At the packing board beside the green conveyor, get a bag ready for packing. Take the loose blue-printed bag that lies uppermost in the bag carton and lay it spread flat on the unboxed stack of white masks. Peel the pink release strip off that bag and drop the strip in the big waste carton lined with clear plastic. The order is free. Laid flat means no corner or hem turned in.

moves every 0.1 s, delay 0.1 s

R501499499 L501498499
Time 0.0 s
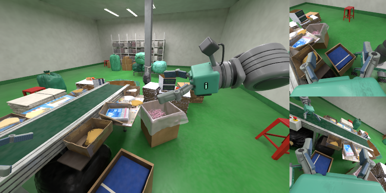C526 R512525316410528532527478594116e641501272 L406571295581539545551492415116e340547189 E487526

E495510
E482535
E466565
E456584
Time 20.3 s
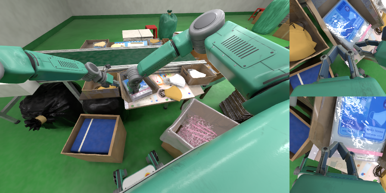C550 R477630365484594530588500547000e554528343 L452616371542580542591462481000e414523279 E475550

hold
hold
R500500499
hold
hold
hold
hold
hold
hold
hold
hold
hold
hold
R500499499
hold
R500500499
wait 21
R500497499
R500495499
R501494500
R502494500500500500529
hold
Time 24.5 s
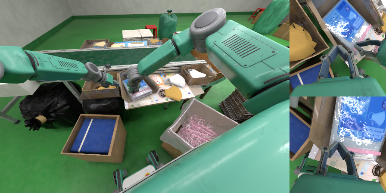C550 R477628365484594530588500547000e554527343 L452616371542580542591462481000e414523279 E475550

hold
hold
hold
hold
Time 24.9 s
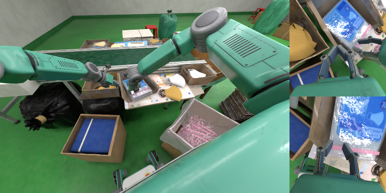C550 R477628365484594530588500547029e555527343 L452616371542580542591462481000e414523279 E475550

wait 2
R500499499
R500500499
R500501499
R500501499
R500501499
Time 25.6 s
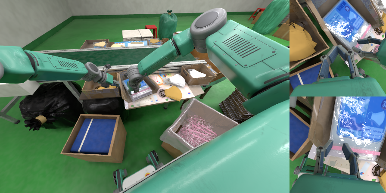C550 R478629365484594530588500547029e554528343 L452616371542580542591462481000e414523279 E475550

R500501499
hold
R500501499
R500501499500500500490
R500501499500500500490
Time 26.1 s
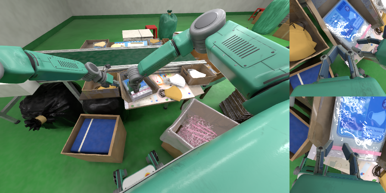C550 R477630366484594530588500547029e554528343 L452616371542580542591462481000e414523279 E475550

R500501499500500500490
hold
hold
R500500498500500500490
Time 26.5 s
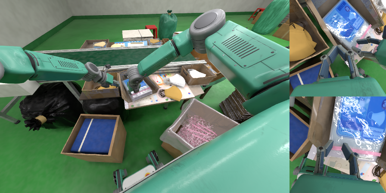C550 R477630366484594530588500547020e554528343 L452616371542580542591462481000e414523279 E475550

R501500499500500500490
R500500499500500500490
R500500499500500500492
R500500498500500500495
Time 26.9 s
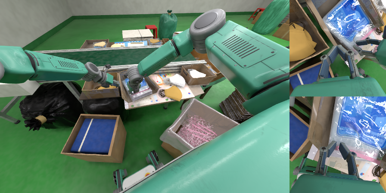C550 R477630366484594530588499548008e554528343 L452616371542580542591462481000e414523279 E475550

hold
R501500499
hold
R500501499
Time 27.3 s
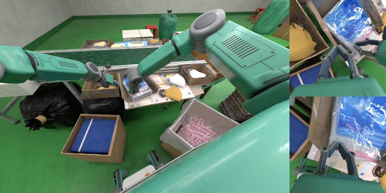C550 R477630365484594530588500548003e554528343 L452616371542580542591462481000e414523279 E475550

hold
hold
R500500499
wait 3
R500501499
hold
hold
R501500499
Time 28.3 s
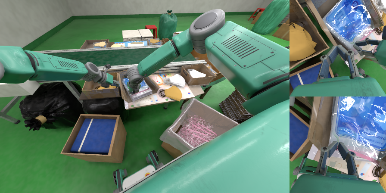C550 R477630366484594530588499548003e554528343 L452616371542580542591462481000e414523279 E475550

hold
hold
R500501499
hold
hold
R500500499
hold
hold
R500501499
hold
hold
hold
R501500499
hold
hold
R500501499
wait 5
R500500499
hold
R500501499
hold
hold
hold
hold
R501498499499501506500
R502496499499501511500 L500499499
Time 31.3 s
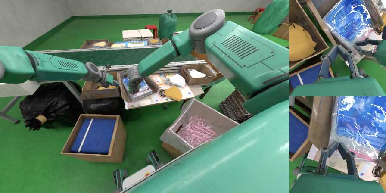C550 R477630366483594530588500548003e556528343 L452616371542580542591462481000e414523279 E475550

R503496500499501515500 L504500501
R503496500498501517500 L510503502
R503496499498501518500 L517507505
R502497498499502517500 L522509508
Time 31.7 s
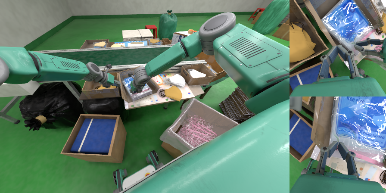C550 R479629366463589528586521545003e570532344 L455617372542580542591462481000e418526280 E475550

R501497498499502515500 L525510509
R501497499499501512500 L525510509
L522511507
R500498499500500502500 L517512505
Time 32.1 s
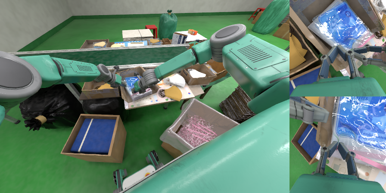C550 R479628366447580528581539543003e579539343 L465623376542580542591462481000e428535282 E475550

R499498499 L510512504
L506511502
L505509500
L503507499
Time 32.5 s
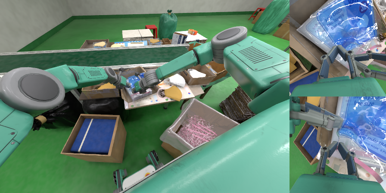C550 R479628366447580528581539543003e579539343 L470628379542580542591462481000e433544282 E475550

hold
L500501497
hold
hold
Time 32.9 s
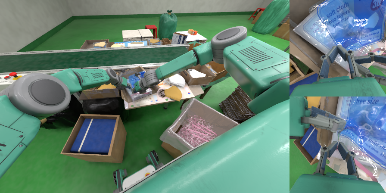C550 R479628366447580528581539543003e579539343 L470629379542580542591462481000e433545282 E475550

hold
hold
L498497496
L496493495
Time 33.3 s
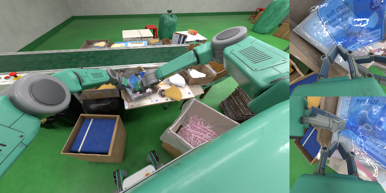C550 R479628366447580528581539543003e579539343 L470629379542580542591462481000e433544282 E475550

L492485495
L488479494
R499498498501499496500 L481480491
R498499498501499491500 L475484489
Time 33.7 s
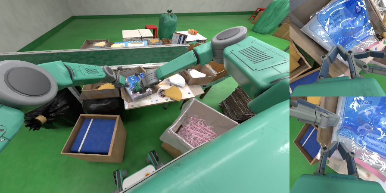C550 R479628365448581528582538544003e578538343 L465623376542580542591462481000e427534282 E475550

R497499499502499486500 L472487489500500500500
R497500499502498483500 L475488490
R497499499502498483500 L482491492
R498499499502499483500 L488493494
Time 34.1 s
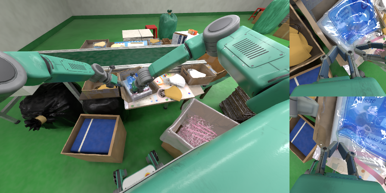C550 R478629366466590529587518547003e564530344 L455619373542580543591463481000e418527280 E475550

R498500498501499484500 L495496496
R498500498501499487529
R499500498501500492500
hold
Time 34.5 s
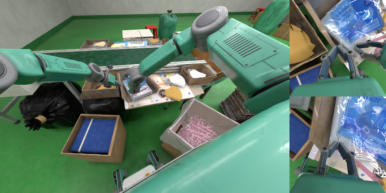C550 R477629366483594530588500548003e554526343 L454618372542580542591462481000e418526280 E475550

hold
hold
hold
hold
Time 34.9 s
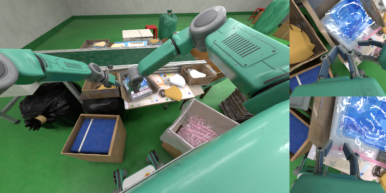C550 R477629365484594530588500547032e553526343 L454618372542580542591463481000e418526280 E475550

hold
hold
L499498498
R500499499 L498497497
hold
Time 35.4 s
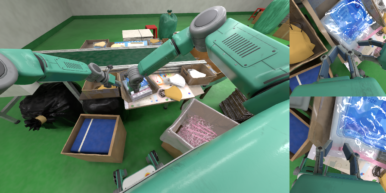C550 R477629365484594530588500547032e553526343 L454618372542580542591463481000e417525280 E475550

hold
hold
hold
hold
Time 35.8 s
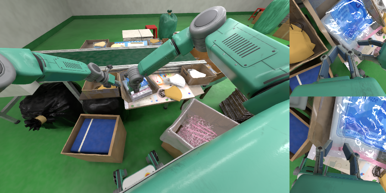C550 R478629366484594530588500547032e553526343 L454618372542580542591463481000e417525280 E475550

hold
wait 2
R500495499
R500492499
R503487499
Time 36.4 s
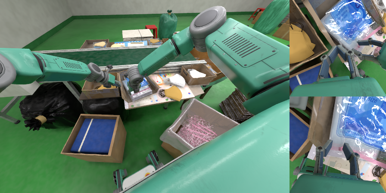C550 R478629366484594530588500547032e554526343 L454618372542580542591463481000e417525280 E475550

R506484499
R512485499
R516489499
R515492500
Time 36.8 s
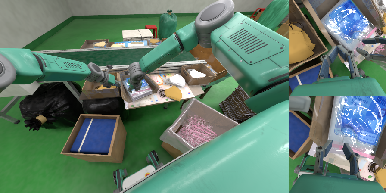C550 R481623366483594531588500547032e560521343 L454618372542580542591462481000e417525280 E475550

R510494499
hold
hold
hold
